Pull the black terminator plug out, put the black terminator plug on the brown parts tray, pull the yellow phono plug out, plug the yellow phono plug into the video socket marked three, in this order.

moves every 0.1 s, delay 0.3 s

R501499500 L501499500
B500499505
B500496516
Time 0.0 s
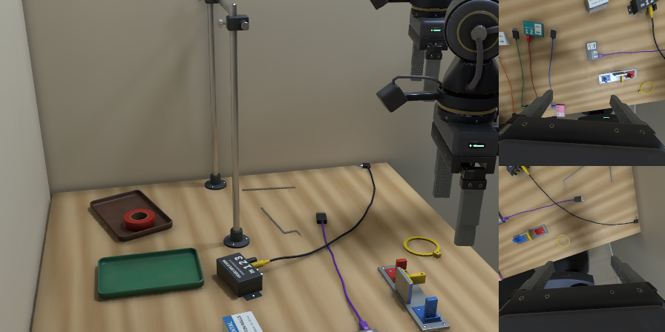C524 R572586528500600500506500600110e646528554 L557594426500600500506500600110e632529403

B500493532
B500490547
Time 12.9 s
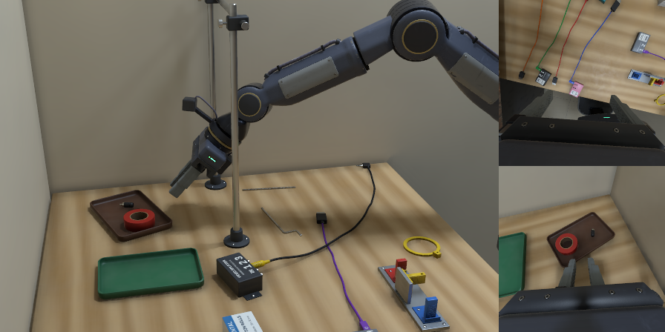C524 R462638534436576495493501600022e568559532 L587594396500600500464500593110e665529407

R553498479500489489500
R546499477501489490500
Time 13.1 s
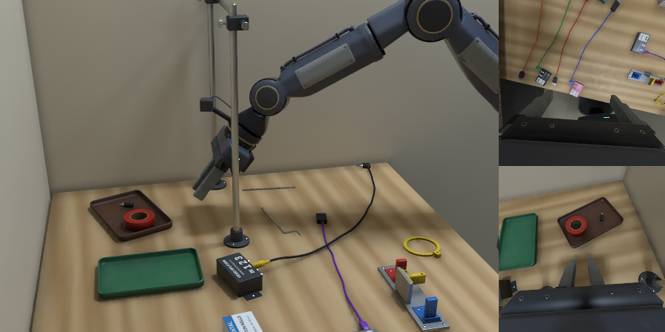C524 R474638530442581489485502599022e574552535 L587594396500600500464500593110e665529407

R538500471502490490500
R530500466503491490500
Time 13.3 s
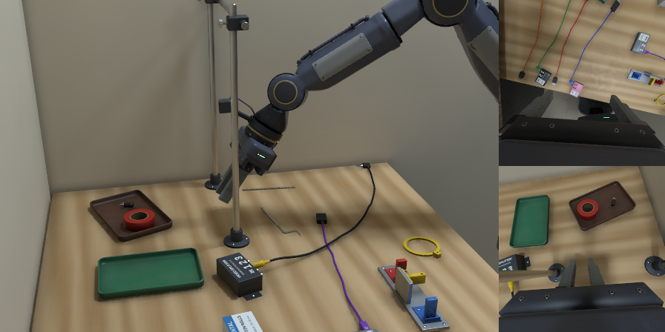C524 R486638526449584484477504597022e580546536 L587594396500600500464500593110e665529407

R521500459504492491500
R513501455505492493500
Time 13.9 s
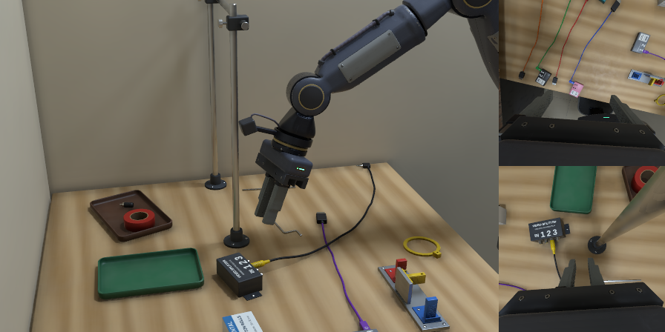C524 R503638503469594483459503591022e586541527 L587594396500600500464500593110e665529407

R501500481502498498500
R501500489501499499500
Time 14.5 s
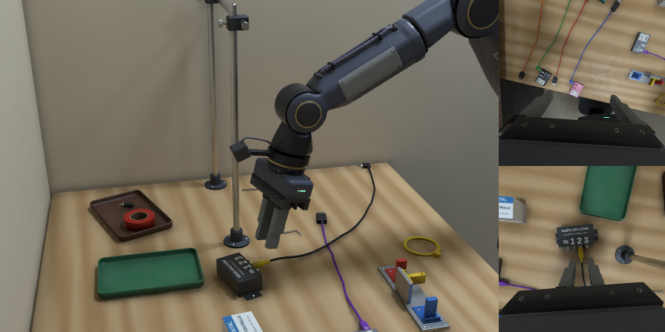C524 R503639486477597488453500588022e583546514 L587594396500600500464500593110e665529407

hold
hold
R500499501
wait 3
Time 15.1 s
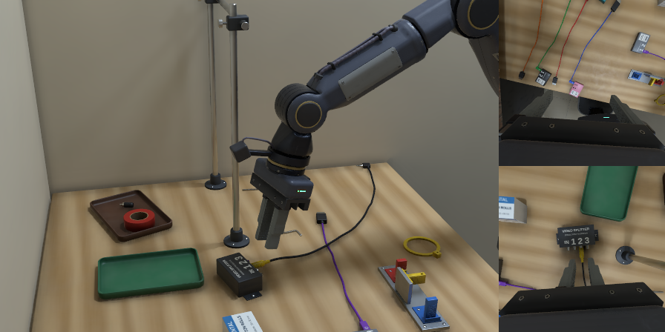C524 R503639486477597488453500588022e583546513 L587594396500600500464500593110e665529407

R500504500
R499509499
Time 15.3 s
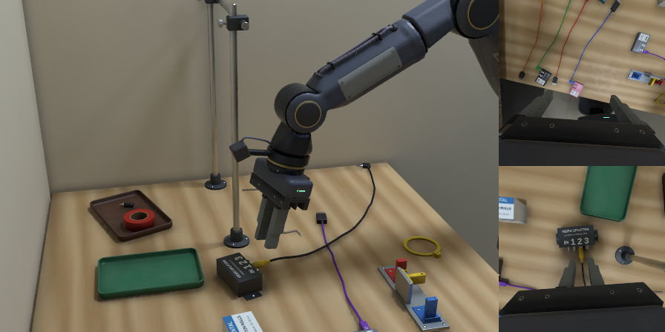C524 R503639486477597488453500588022e583546514 L587594396500600500464500593110e665529407

R497515498
R496519498
R496518499
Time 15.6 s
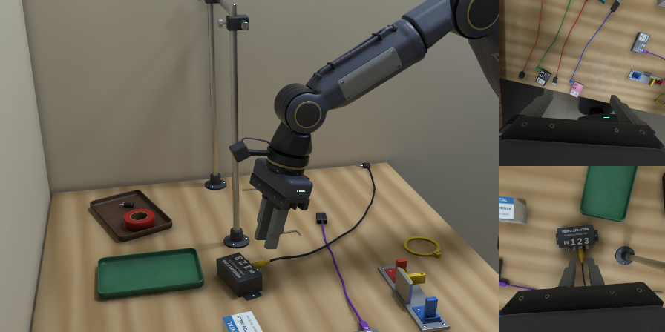C524 R503639486477597488453500588022e583546513 L587594396500600500464500593110e665529407

R497514499
R499508499
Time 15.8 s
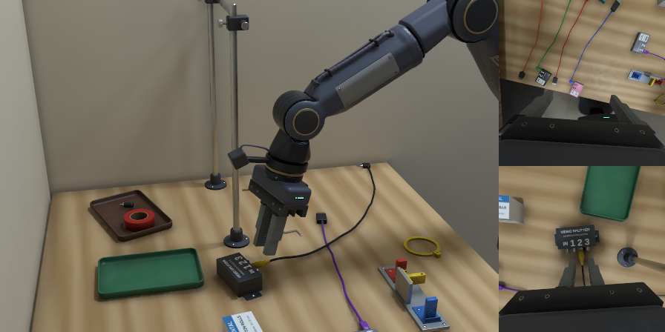C524 R502643486477597488452500588022e581548513 L587594396500600500464500593110e665529407

R499504500
hold
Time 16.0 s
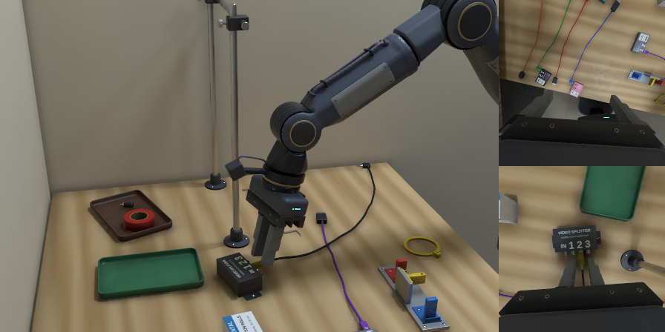C524 R501647485477597488453500588022e579550512 L587594396500600500464500593110e665529407

hold
R501500500500500500478
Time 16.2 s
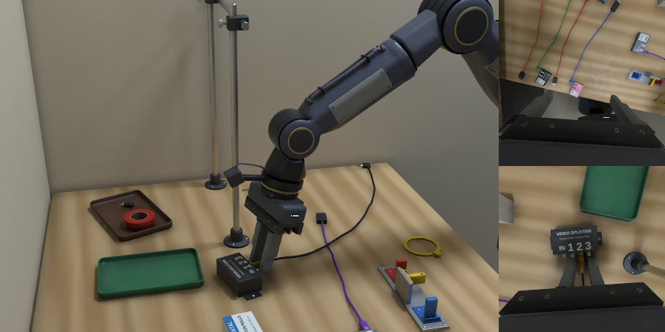C524 R500649485477597488452500588022e578551511 L587594396500600500464500593110e665529407

hold
hold
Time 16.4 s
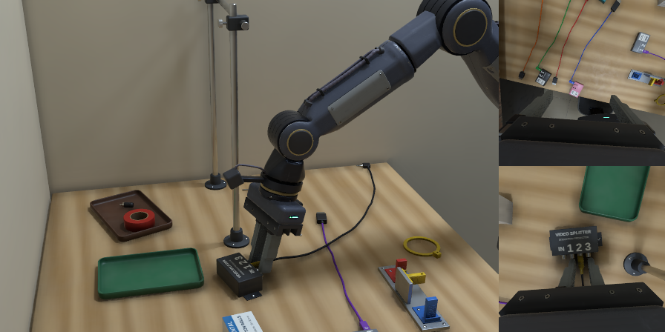C524 R500650485477597488452500588022e578552511 L587594396500600500464500593110e665529407

hold
hold
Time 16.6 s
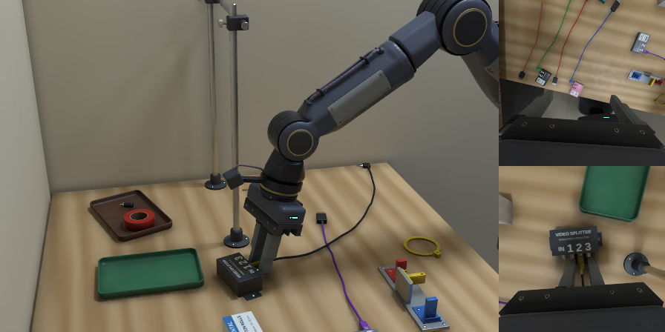C524 R500650485477597488452500588022e578552511 L587594396500600500464500593110e665529407

R500499501500500500500
hold
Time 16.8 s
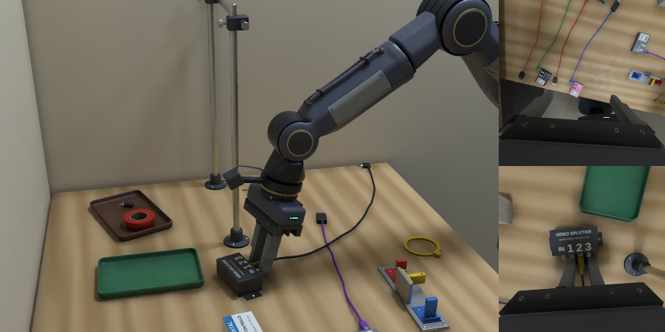C524 R500650485477597488452500588017e578552511 L587594396500600500464500593110e665529407

hold
R502499502
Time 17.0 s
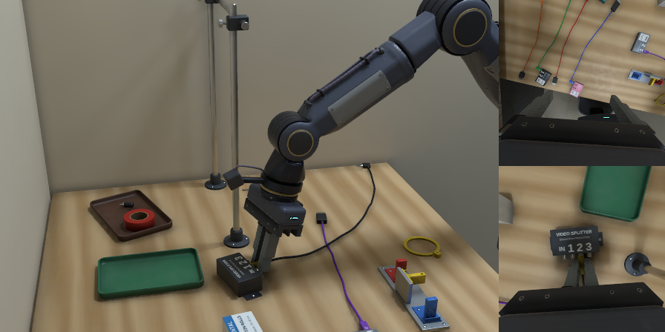C524 R500650485477597488452500588009e578552511 L587594396500600500464500593110e665529407

R503499503
R506499504
R509499505e504496499
R511499507e505495499
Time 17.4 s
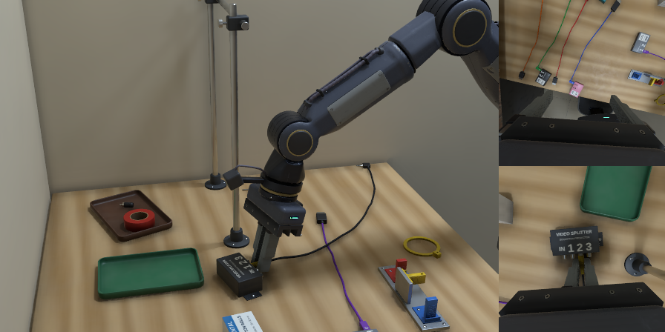C524 R500650485477597488452500588009e578552511 L587594396500600500464500593110e665529407

R513498508
R512498509
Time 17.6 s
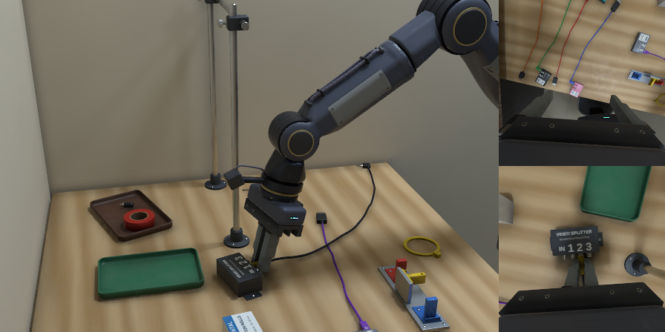C524 R500650485476596487452500588009e578551511 L587594396500600500464500593110e665529407

R505499507
R500501507
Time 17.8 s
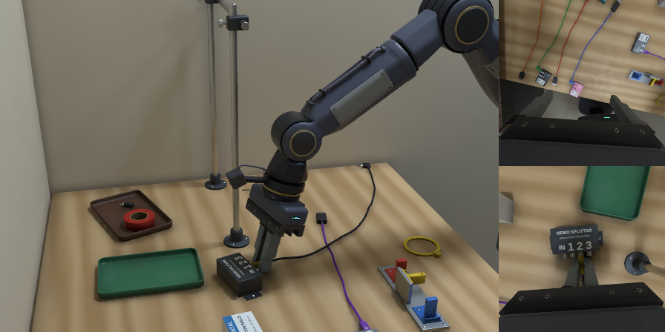C524 R501650485476596487452500588009e579550511 L587594396500600500464500593110e665529407

R497500508
R497499506
